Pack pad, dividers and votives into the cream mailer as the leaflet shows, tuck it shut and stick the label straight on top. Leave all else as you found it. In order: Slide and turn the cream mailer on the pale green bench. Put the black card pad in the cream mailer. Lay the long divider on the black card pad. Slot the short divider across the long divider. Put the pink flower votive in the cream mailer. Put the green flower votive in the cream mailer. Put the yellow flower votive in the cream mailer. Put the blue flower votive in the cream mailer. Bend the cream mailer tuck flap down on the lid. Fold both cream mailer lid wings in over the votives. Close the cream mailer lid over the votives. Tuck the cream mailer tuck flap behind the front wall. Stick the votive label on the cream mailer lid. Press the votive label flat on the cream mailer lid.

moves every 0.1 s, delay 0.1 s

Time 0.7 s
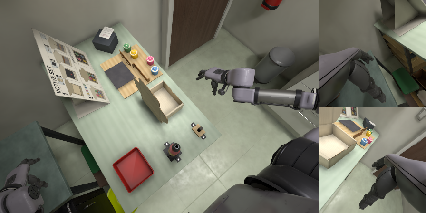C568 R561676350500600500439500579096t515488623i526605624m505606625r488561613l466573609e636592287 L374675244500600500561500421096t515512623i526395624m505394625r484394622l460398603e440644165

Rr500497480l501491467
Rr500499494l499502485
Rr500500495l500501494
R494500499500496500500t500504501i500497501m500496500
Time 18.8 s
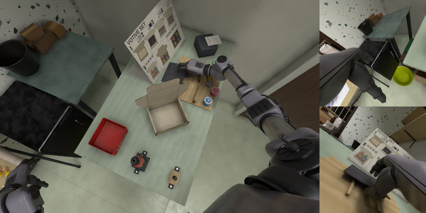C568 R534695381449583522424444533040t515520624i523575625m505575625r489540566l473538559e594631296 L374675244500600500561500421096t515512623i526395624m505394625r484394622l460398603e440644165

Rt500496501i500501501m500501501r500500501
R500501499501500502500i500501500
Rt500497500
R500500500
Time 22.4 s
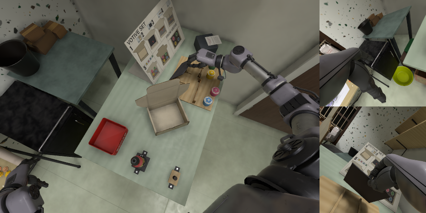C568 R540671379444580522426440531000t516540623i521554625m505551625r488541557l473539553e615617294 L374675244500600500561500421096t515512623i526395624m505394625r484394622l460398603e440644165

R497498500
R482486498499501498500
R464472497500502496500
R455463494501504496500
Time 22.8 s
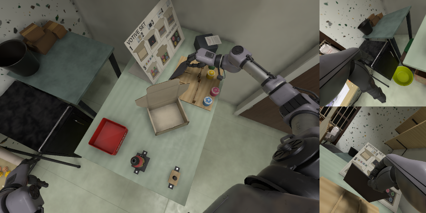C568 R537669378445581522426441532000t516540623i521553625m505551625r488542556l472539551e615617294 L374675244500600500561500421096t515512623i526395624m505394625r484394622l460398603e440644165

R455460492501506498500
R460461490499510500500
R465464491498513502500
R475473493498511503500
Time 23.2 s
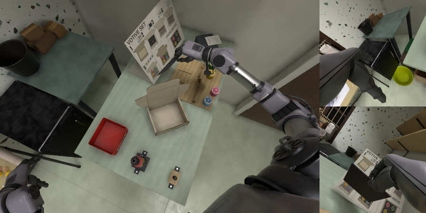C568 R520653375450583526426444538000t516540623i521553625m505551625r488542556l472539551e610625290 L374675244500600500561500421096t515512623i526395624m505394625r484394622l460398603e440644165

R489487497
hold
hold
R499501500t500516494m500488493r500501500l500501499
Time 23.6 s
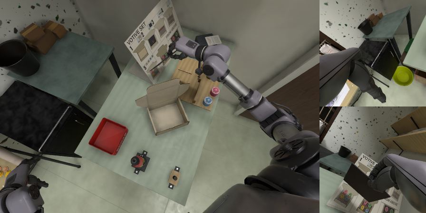C568 R513646374451582529432443546000t516540623i521553625m505551625r488542556l472539551e604631287 L374675244500600500561500421096t515512623i526395624m505394625r484394622l460398603e440644165

hold
R500500500
R501497500e500497499 L500497500e500497500
R501491500e500491499 L500491500e500490500
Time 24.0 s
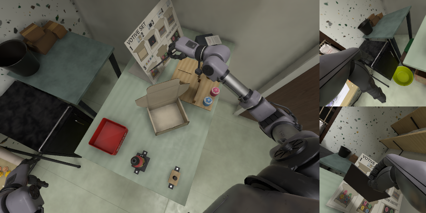C568 R513646374451582529432443546000t515540623i521553625m505551625r488543556l472540550e604632287 L374675244500600500561500421096t515512623i526395624m505394625r484394622l460398603e440644165

R500483500e500483499 L500482500e500483500
R500476500e500479500 L500476500e499479500
R500472500e501476501 L500473500e498477499
R500474500e501477501 L500474500e498477500
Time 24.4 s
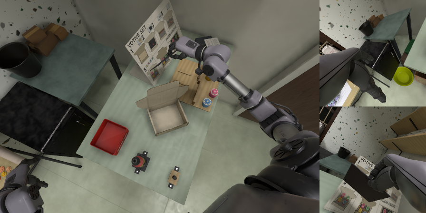C568 R513645374451582529432443546000t515540623i521553625m505551625r488543556l472540550e604631287 L374674244500600500561500421096t515512623i526395624m505394625r484394622l460398603e440644165

R500478500e500479500 L500478500e500478500
R500480500e499480499 L500480500e501479501
R500478500e500479500 L500479500e500478500
R500478500e500479500 L500478500e500478500
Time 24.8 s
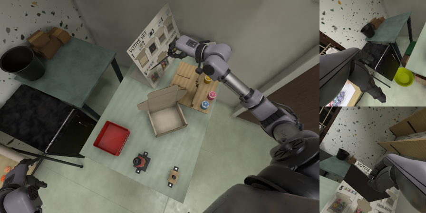C568 R513644374451582529432443546000t515540623i521553625m505551625r488543556l472540550e605631287 L374674244500600500561500421096t515512623i526395624m505394625r484394622l460398603e440644164

R500480500e500480499 L500480500e500479500
R500482500t501515494i499490496m500487492e499481499 L500482500e501480501
R500485500e498482497 L500485500e503480501
R500492500e498489497 L500492500e503488501
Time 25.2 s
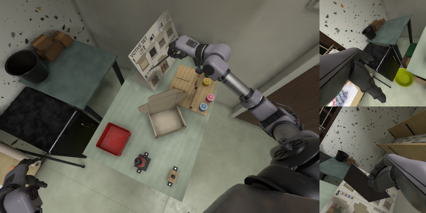C568 R513644374451582529432443546000t515540623i521553625m505551625r488543556l472540550e605630287 L374674244500600500561500421096t515512623i526395624m505394625r484394622l460398603e440643165

hold
hold
hold
hold
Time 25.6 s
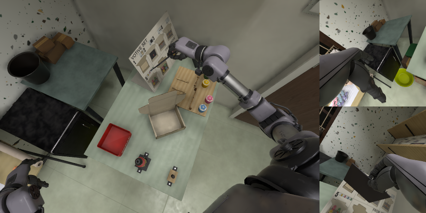C568 R513646374451582529432443546000t515539623i521553625m505550625r488543556l472540550e604632287 L374676244500600500561500421096t515512623i526395624m505394625r484394622l460398603e440645165

hold
B496499505
B488497517
B478493532
B469489546
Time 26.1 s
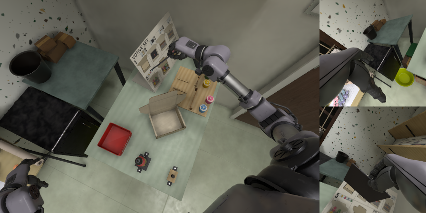C568 R513646374451582529432443546000t515539623i521553625m505550625r488543556l472540550e604632286 L374675245500600500561500421096t515512623i526395624m505394625r484394622l460398603e440645165

B461486558
B455483567
B451482572
B448481577
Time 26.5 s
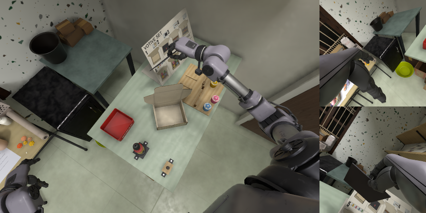C568 R513646374451582529432443546000t515539623i521553625m505550625r488543556l472540550e604632287 L374675244500600500561500421096t515512623i526395624m505394625r484394622l460398603e440644165

B448480578
B450481575
Rt500515495m500486491 B454483568
B460485559
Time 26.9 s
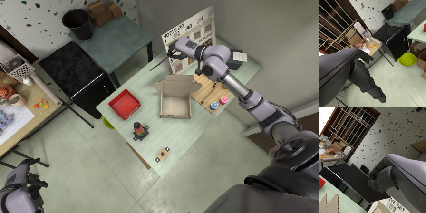C568 R513646373451582529432443546000t515539623i521553625m505550625r488543556l472540550e604632287 L374675244500600500561500421096t515512623i526395624m505394625r484394622l460398603e440644165

B468488547
B476492535
B486496522
hold
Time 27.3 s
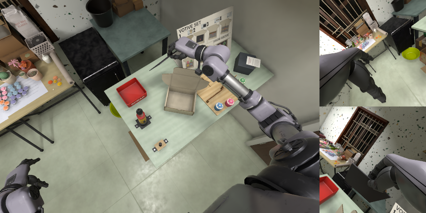C568 R513646374451582529432443546000t515539624i521553625m505550625r488543556l472540550e604632287 L374675244500600500561500421096t515512623i526395624m505394625r484394622l460398603e440644165

hold
hold
hold
hold
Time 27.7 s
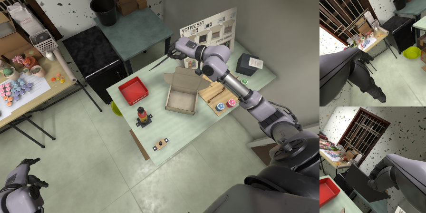C568 R513646374451582529432443546000t515539624i521553625m505550625r488543556l472540550e604632287 L374675244500600500561500421096t515512623i526395624m505394625r484394622l460398603e440644165

hold
R488497481501497497500
R477495461502496494500
R475495449500501494500
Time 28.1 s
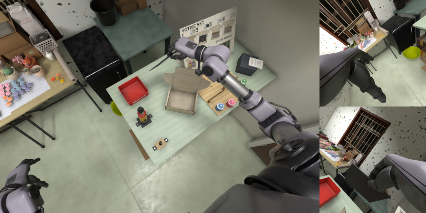C568 R512646371452583529430444544000t515539624i521553625m505550625r488543556l472540550e603633285 L374675244500600500561500421096t515512623i526395624m505394625r484394622l460398603e440644165

R482497451497509497500
R495503461492518500500
R506512475489525501500
R516521487489528501500
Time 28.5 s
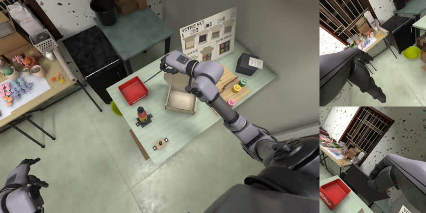C568 R505645352459586530433449555000t515539624i521553625m505550625r488543556l472540550e590646267 L374675244500600500561500421096t515512623i526395624m505394625r484394622l460398603e440644165

R522528493490529500500
R528534499493529498500
R533540502495530495500
R534542503497528493500
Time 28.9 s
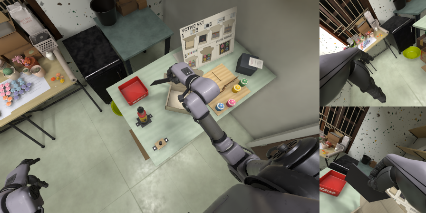C568 R514656348472590532463459583000t515539624i521553625m505550625r488543556l472540550e577652249 L374675244500600500561500421096t515512623i526395624m505394625r484394622l460398603e440644165

R534542503499527492500
R533542503502524491500
R530540503503520491500
R519527502502512494500
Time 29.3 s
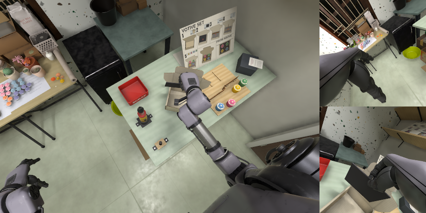C568 R529673350495593537493463592000t515539624i521553625m505550625r488543556l472540550e575652241 L374675244500600500561500421096t515512623i526395624m505394625r484394622l460398603e440644165

R508512501501506497500
R502504501
hold
hold
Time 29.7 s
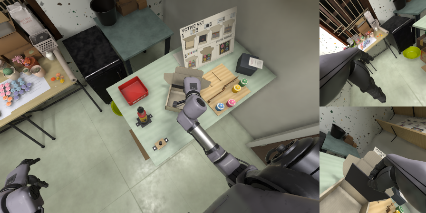C568 R535680350504592539502461592000t515539624i521553625m505550625r488543556l472540550e575652240 L374675244500600500561500421096t515512623i526395624m505394625r484394622l460398603e440644165

hold
R501513504499499500500
R503526509498499500500
R505532511498499500500
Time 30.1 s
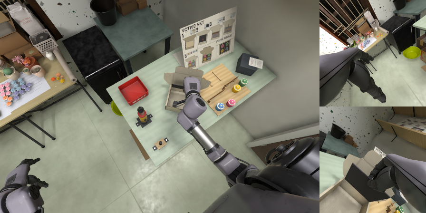C568 R535682351504592538501461592000t515539624i521553625m505550625r488543556l472540550e576652241 L374675244500600500561500421096t515512623i526395624m505394625r484394622l460398603e440644165

R504530511498498501500
R502527508
R502522506t500515495m500486490
R501519504499500500500
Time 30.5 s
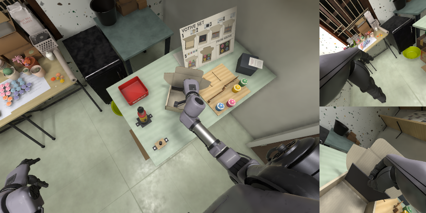C568 R536694355503593536500464593000t515539624i521553625m505550625r488543556l472540550e578652246 L374675244500600500561500421096t515512623i526395624m505394625r484394622l460398603e440644165

R501516503t500511496i499493497m500489493
R500509502t500504498i500498499m500497498
Rt500500499i500501500m500501501
Rm500501501
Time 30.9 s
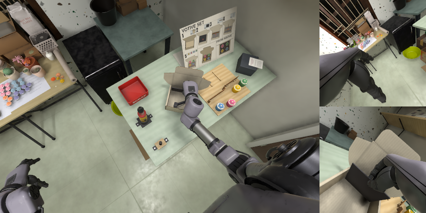C568 R536701356503594535500465594000t515538624i521553625m505549624r488543556l472540550e577652248 L374675244500600500561500421096t515512623i526395624m505394625r484394622l460398603e440644165

Rt499500500i500501500m500501500
Rt500499500i500501500m500501499
Rt500498500i500503500m500503499
Rt500496500i500504500m500505500
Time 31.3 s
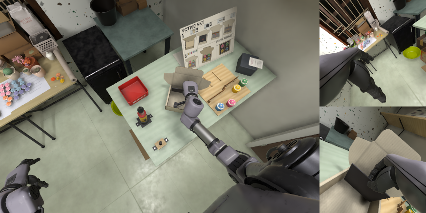C568 R536701356503594535500465594002t515536624i521555625m505552625r488543556l472540550e577652248 L374675244500600500561500421096t515512623i526395624m505394625r484394622l460398603e440644165

Rr500499501l500500501
Rt500498500i500503500m500506500r500498505l500499504
R500501499i500502500m500505500r500499505l501497505
R499507497495500501500t500496500i501506500m500507500r500499505l501498506
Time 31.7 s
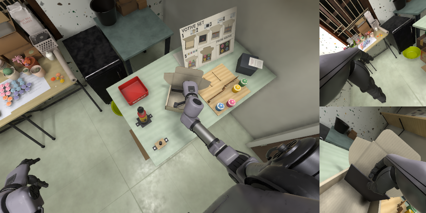C568 R536701356503594535500465594011t515533624i522559625m505558624r488541559l472540553e577652248 L374675244500600500561500421096t515512623i526395624m505394625r484394622l460398603e440644165

R497513495490500502500t500493501i501508501m500508501r500499505
R496515493489500503500r500499504l500500503
R496515490490500503500t500497500i500503500r500499503l500500502
R497514487490500502500
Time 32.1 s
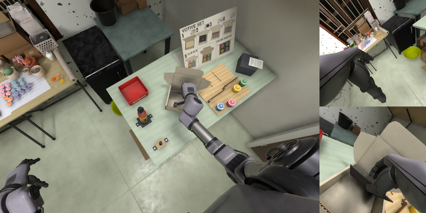C568 R535706353500597523500477597025t515527625i522567626m505567625r489540565l473538558e576652248 L374675244500600500561500421096t515512623i526395624m505394625r484394622l460398603e440644165

R497513487491500502500
R497513488492500502500
R497513487493500501500
R497511488494500501500
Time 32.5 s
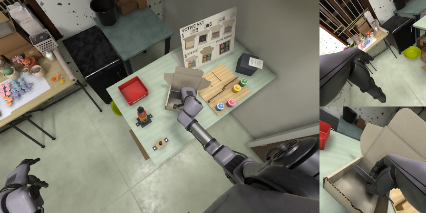C568 R534712347497599511501489599026t515527624i522567625m505567625r489540566l473538559e574652248 L374675244500600500561500421096t515512623i526395624m505394625r484394622l460398603e440644165

R497508488495500501500
R497505488
R498501488
R499500492
